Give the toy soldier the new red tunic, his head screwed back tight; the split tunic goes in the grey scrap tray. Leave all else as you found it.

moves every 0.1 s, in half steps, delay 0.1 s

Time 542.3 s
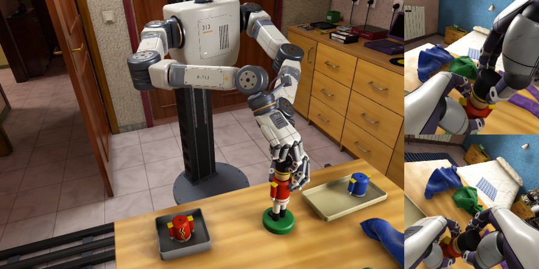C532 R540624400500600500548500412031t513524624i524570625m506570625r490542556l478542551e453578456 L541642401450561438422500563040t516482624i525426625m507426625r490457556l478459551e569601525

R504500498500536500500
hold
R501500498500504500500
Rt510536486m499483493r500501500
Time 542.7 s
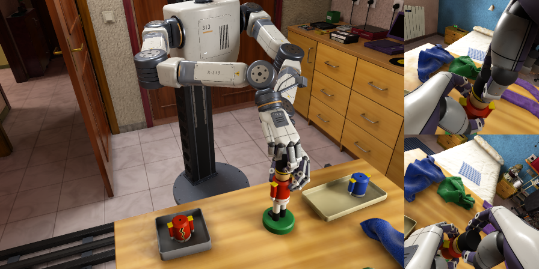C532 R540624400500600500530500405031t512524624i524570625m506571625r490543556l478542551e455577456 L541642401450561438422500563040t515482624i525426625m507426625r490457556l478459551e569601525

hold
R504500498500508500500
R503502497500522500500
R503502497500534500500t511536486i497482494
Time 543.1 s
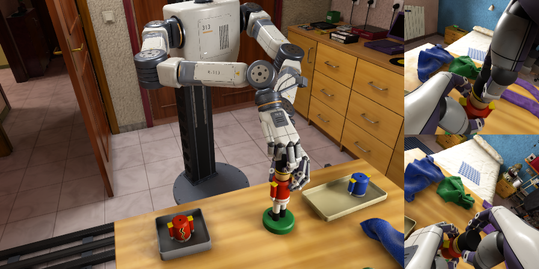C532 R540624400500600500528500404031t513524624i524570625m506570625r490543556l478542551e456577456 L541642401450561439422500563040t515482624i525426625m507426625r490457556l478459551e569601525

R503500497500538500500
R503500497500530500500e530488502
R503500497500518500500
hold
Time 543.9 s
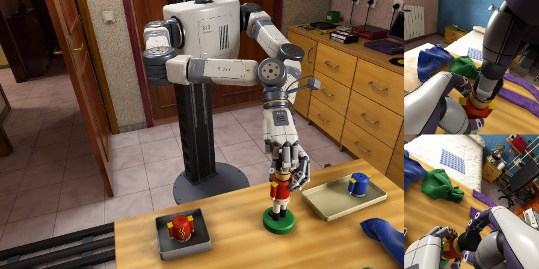C532 R540624400500600500508500400032t513524624i524570625m506571625r490543556l478542551e460576457 L541642401450561439423500563040t515482624i525426625m507426626r490457556l478459551e570601524

Rt499497500i500503500m500503500 L498502499t500501500i500499500m500499500
R501500498t499496500i500505500m500505500 L498500499t500503500i500497500m500497500
R501496498t501497500i500503500m500503500r500499502l500499501 Lt500504500i500495500m500495500
R498476499t501491500i500508500m500508500r500498504l500498504 L500498500500500500500t500514500i499485500m500485500r500502503l500501501
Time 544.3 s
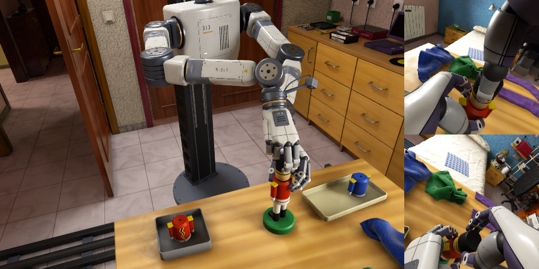C532 R541624400501600500510500401040t512520624i524574625m506575625r490543556l478542551e460576457 L541642401450562439422500563046t515484624i525423625m507423626r490457556l478459551e569601524

R493454502500498500500t502487500i500511500m500512500r500499503l500499503 L500498500t500512500i499488500m500488500r500503504l500502505
R471440515500492500500t502490500m500509500r500499506l501499505 Lt500507500i499493500r500502506l500501504
R445440527502484501500r500499505 L500496503t500504500i499496500m499496500l500501503
R422448535500480500500r500500504 L509486513t500502500l500500502
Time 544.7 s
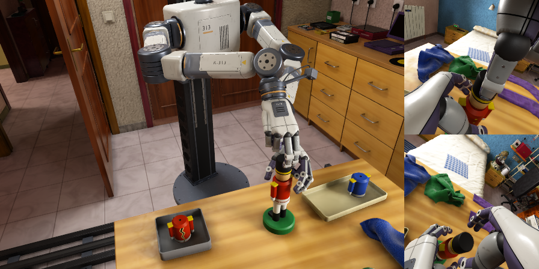C532 R539616401500600500513500401061t514509624i524584625m506585625r490541560l478540554e457573456 L541641401450561439422500563070t515496624i524411626m507411626r490460560l478460555e570601524

R415462537500478500500r500500502l500500502 L519474524i500498500r500500502
R430474532502482501500m501501500r500500502e413488506 L534458540r500500502l501500502e574484530
R453482523502486501500l500500502 L542448552r500500502e586478538
R478490513 L548446558r500500502l500500502e587476543
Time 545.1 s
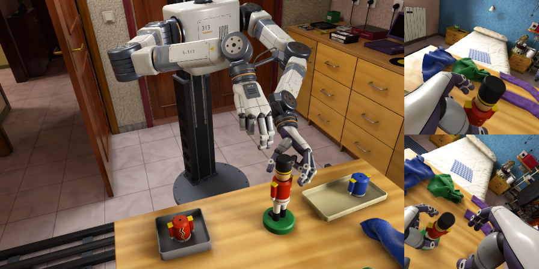C532 R523608408500600500526500403064t515507624i524586625m506586625r490541565l478540558e437570456 L544636406451562439422500563074t515498624i524409626m506409626r490460564l478460557e579599528

R493500505r500499501 L544450554l500500502e574478543
Rl501499501 L534458540e555480534
L522470527e536484523
L509486513
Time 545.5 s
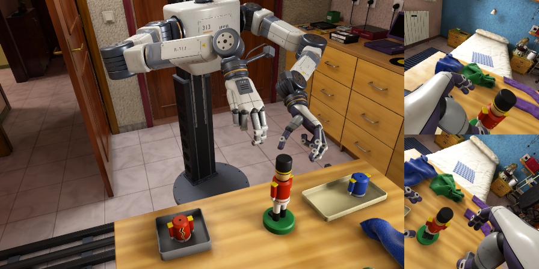C532 R520606410500600500529500404064t515507624i524586625m507586625r490540566l478539559e433569457 L553626416451561438422500563074t515498624i524409626m506409626r490460566l478461560e594595536

hold
hold
hold
hold
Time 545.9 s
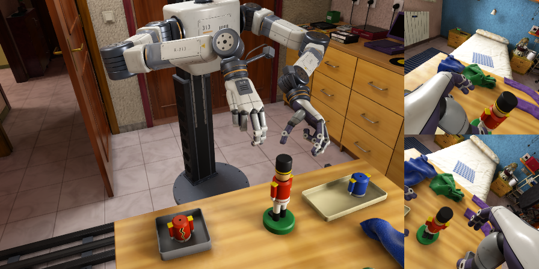C532 R520607410500600500529500404064t515507624i524586625m507586625r490540566l479539560e433570457 L554624418450562439422500563074t515498624i524409626m506409626r490460566l478461560e596594537

hold
hold
hold
hold
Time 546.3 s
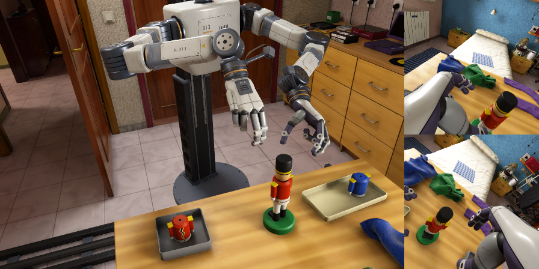C532 R520607410500600500529500404064t515507624i524586625m507586625r490540566l479539560e433570457 L554624418450562439422500563074t515498624i524409626m506409626r490460566l478461560e596594537

hold
hold
hold
hold
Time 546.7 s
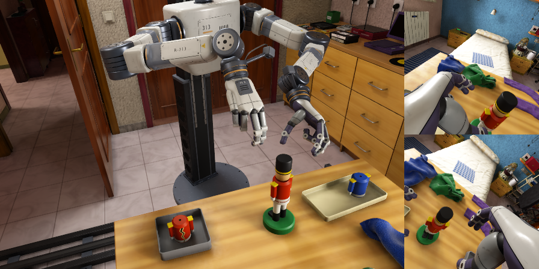C532 R520607410500600500529500404064t515507624i524586625m507586625r490540566l479539560e433570457 L554624418450562439422500563074t515498624i524409626m506409626r490460566l478461560e596594537

done
